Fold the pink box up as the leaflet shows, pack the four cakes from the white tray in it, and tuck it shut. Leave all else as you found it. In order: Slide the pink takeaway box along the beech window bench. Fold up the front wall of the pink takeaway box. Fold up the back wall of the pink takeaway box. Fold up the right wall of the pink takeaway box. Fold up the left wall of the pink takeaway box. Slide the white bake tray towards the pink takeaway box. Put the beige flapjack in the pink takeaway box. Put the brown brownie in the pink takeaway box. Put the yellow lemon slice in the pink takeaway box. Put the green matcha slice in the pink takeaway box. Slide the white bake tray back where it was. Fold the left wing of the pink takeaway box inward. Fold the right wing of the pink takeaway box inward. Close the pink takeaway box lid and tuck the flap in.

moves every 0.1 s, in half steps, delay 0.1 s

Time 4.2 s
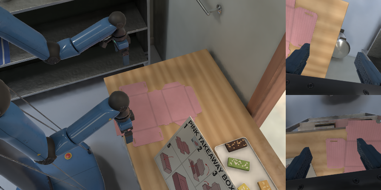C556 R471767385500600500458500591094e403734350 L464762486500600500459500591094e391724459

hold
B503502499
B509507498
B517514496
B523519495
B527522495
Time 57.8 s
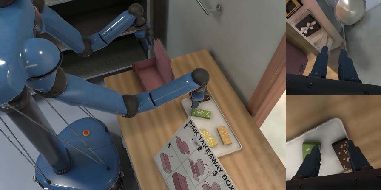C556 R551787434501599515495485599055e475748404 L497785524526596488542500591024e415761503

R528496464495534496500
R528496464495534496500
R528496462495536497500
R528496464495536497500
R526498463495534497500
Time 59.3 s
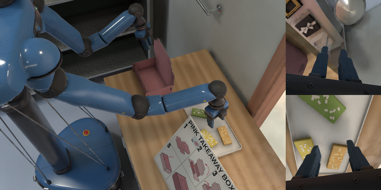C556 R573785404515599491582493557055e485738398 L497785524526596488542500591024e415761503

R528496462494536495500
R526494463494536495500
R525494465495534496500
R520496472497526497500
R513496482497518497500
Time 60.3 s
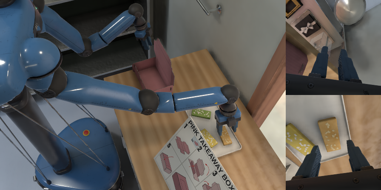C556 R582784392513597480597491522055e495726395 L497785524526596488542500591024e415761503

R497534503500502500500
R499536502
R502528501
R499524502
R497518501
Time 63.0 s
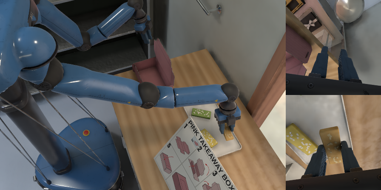C556 R581781392513597480597491521033e495714396 L497772524526596488542500591024e415750503

hold
hold
hold
R497496501
R482492509501492498500
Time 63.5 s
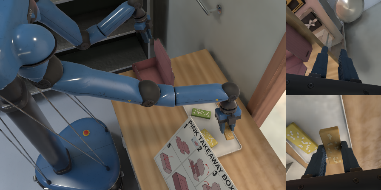C556 R581781392513597480597491521033e495712396 L497772524526596488542500591024e415748503

R464490516499484497500
R455490521498480499500
R449486525496478498500
R434482533497472497500
R420482540497466497500
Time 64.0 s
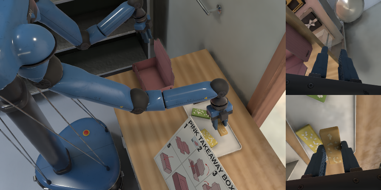C556 R572778397518597481593490535033e483728397 L497772524526596488542500591024e415748503

R416482543497464497500
R416482543497464497500
R417484545497464497500
R416486549497464497500
R417486552497464497500
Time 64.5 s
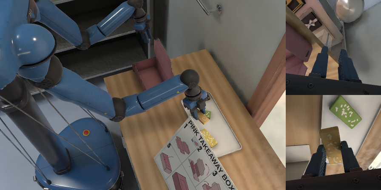C556 R550773409528595487576487564033e461745398 L497772524526596488542500591024e415748503

R416486553496464498500
R418486557496464498500
R421486560495466497500
R425488567495464497500
R431488572496464498500
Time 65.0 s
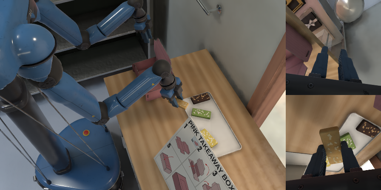C556 R527769424534594494550488586033e443753399 L497772524526596488542500591024e415748503

R436490576497464501500
R441492581497464501500
R446494583497464501500
R452498586499464502500
R456500590498464504500
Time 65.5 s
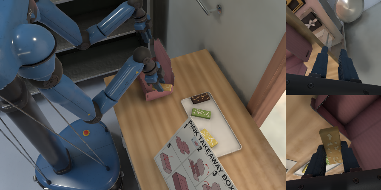C556 R510767445536593502518491598033e436754402 L497772524526596488542500591024e415748503

R461504590495464506500
R465508590494464508500
R470512589494466508500
R471516590491466509500
R476516581491468509500
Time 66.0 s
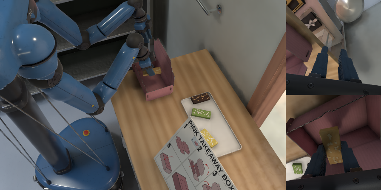C556 R500769469528595509485496599033e438752412 L497772524526596488542500591024e415748503

R483512565492476507500
R490508541496484505500
R493504519
R498500504
hold
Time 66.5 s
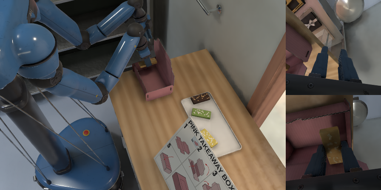C556 R496772485521597507466500594033e441748421 L497772525526596488542500591024e415748503

hold
hold
R500540500
R500578500
R501588498
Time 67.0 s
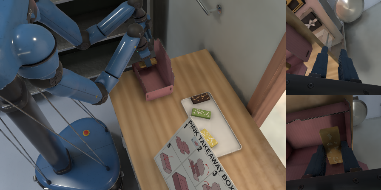C556 R496775485521597508466500594033e440748420 L497772524526596488542500591024e415748503

R501578498
R498556499
R498532499
R500512500
R500502500
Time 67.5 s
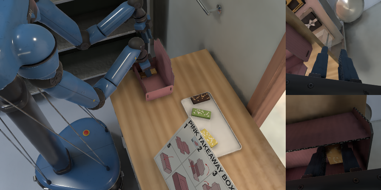C556 R496794484521597508466500594033e437750416 L497772524526596488542500591024e415748503

hold
hold
R500500500500500500512
hold
hold
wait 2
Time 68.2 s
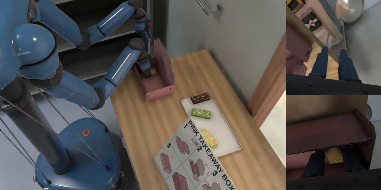C556 R496794484521597508466500594045e437750416 L497772524526596488542500591024e415748503

hold
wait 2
R498470499
R498438499
R500416500
R503410493
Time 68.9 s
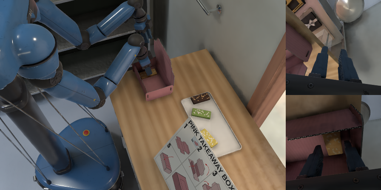C556 R496785484521597508466500594045e438750417 L497772524526596488542500591024e415748503

R523434460503502499500
R543466425505504498500
R550484406505504498500
R548486401503502497500
R545488402503502499500
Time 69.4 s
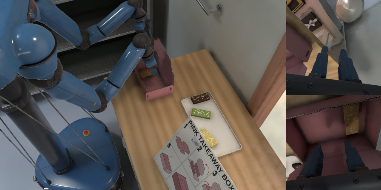C556 R505772468523597511468497595045e440751412 L497772524526596488542500591024e415748503

R543490403503502499500
R545494404502500501500
R550498406
R561502416501498503500
R571506427500498504500
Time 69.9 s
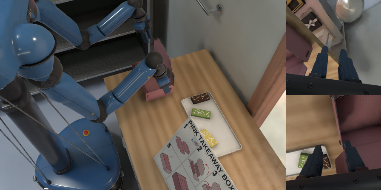C556 R518770442522596514468494594045e442753402 L497772524526596488542500591024e415748503

R587512450499498506500
R597518477497498507500
R598524503494500508500
R596528522493500510500
R588530534493500510500
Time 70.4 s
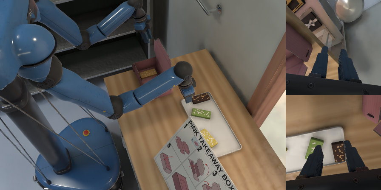C556 R543776434514598512467493594045e460745402 L497772524526596488542500591024e415748503

R579530539492502507500
R564528538493502506500
R548522533496500505500
R527514522497500501500
hold
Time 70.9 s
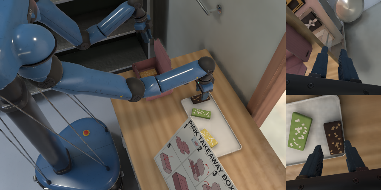C556 R561783442507600507467496594045e481727411 L497772524526596488542500591024e415748503

R500500504
R499498502500500500500
hold
hold
R494518504500504500510
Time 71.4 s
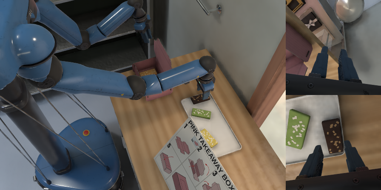C556 R561784443507600506467496595045e482725412 L497772524526596488542500591024e415748503

R489534504500506500500
R492536503500504500500
R497530501
R499524502
R500518500
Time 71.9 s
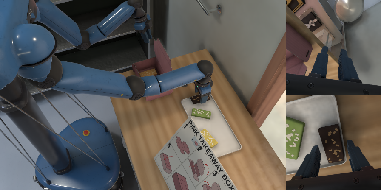C556 R560792443507600506470496595055e481726412 L497772524526596488542500591024e415748503

R500510500
hold
hold
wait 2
R500500500500500500476
hold
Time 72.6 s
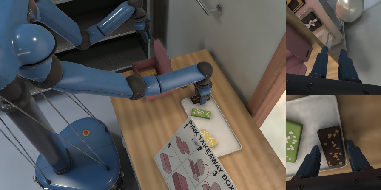C556 R560794444507600506470496595055e482725412 L497772524526596488542500591024e415748503

hold
hold
hold
hold
hold
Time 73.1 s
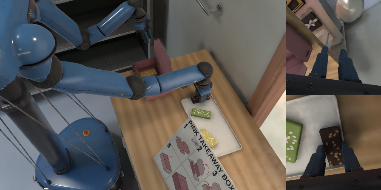C556 R560794444507600506470496595035e482725412 L497772524526596488542500591024e415748503

hold
R500476500
R495454497
R476454485503500495500
R455466468504498491500
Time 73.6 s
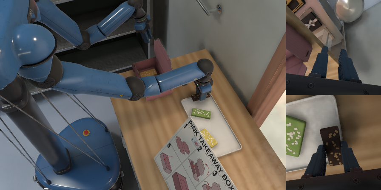C556 R559787443508599506470496595033e481726412 L497772524526596488542500591024e415748503

R440470459504496491500
R430462456507494490500
R424458460508494488500
R419456471507496485500
R414458482504498486500
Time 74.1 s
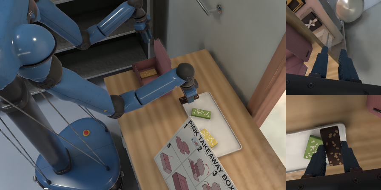C556 R541777433519597513466494594033e461745402 L497772524526596488542500591024e415748503

R407468492501500489500
R406478507500502491500
R410482529499502493500
R416484547498502495500
R427486563
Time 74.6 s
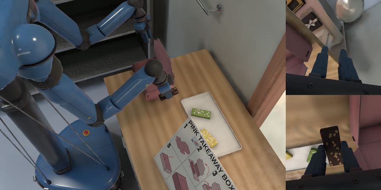C556 R517769435529595513466497594033e439754398 L497772524526596488542500591024e415748503

R438488577499500497500
R449492587
R459500593497498501500
R471506597
R480510590498500504500
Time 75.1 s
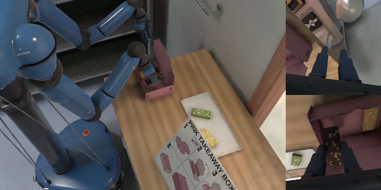C556 R502767458531595511466500594033e435754404 L497772524526596488542500591024e415748503

R491512571
R498510547
R499504522500498500500
hold
hold
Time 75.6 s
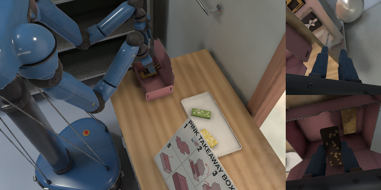C556 R500770472529595510466501594033e437752412 L497772524526596488542500591024e415748503

hold
hold
R500544500495500515500
R501588498491500529500
R501596498493500519500
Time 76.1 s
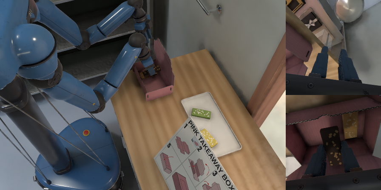C556 R500777472522597508466500594033e438751412 L497772524526596488542500591024e415748503

R500582500497500505500
R498560499
R497536501
R494516508
R492504518
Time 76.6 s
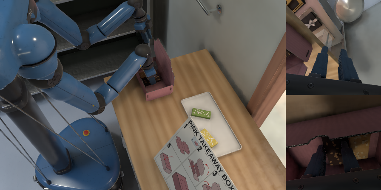C556 R500794472516599506466500594034e438752411 L497772524526596488542500591024e415748503

R493500525
R494500523
R496500514
hold
R498500499
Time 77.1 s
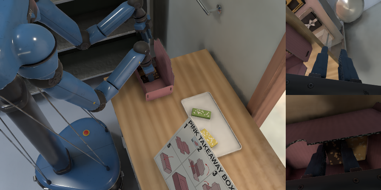C556 R498794477516599506466500594033e438751413 L497772524526596488542500591024e415748503

hold
hold
hold
R500500500500500500512
hold
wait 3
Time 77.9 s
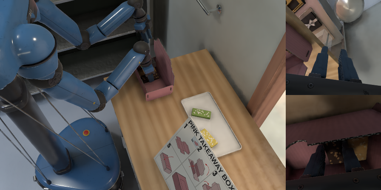C556 R498794477516599506466500594044e438751413 L497772524526596488542500591024e415748503

hold
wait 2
R500472500
R500440500
R500414500
R503408493500504500500
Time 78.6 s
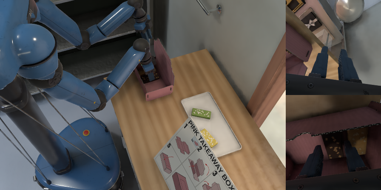C556 R498788477516598506466500594045e439750414 L497772524526596488542500591024e415748503

R521432459504514495500
R540464424509526491500
R546482405510534489500
R544486401507536490500
R541490402502536492500
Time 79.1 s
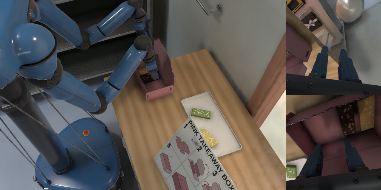C556 R506772463523597508482496598045e440752410 L497772524526596488542500591024e415748503

R541496402498538495500
R546502406496538498500
R552506407497538501500
R559510411497536503500
R563514412497536505500
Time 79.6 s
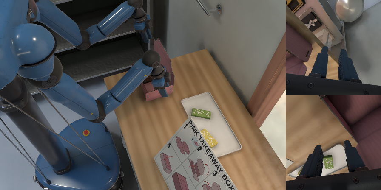C556 R518772436528596499518496598045e441753402 L497772524526596488542500591024e415748503

R567518417497536507500
R570518420497536507500
R570518425497536507500
R572520425495536506500
R573522428495536506500
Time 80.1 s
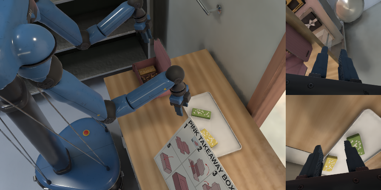C556 R537777413519598488550501587045e454749399 L497772524526596488542500591024e415748503

R574520431496536505500
R574518431496536505500
R573516433496534505500
R560512446497528501500
R544508463498520499500
